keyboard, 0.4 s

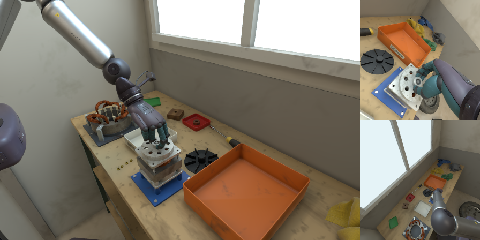R -92 376 500, 0 100 -1, 77 -1 -64, 20, tips 16 27 124, 24 64 125, 6 62 125, -10 43 56, -22 41 51. Base. Camera 1360, -3 51 86, 100 5 0

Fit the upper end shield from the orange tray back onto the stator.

> f8 e2 x15
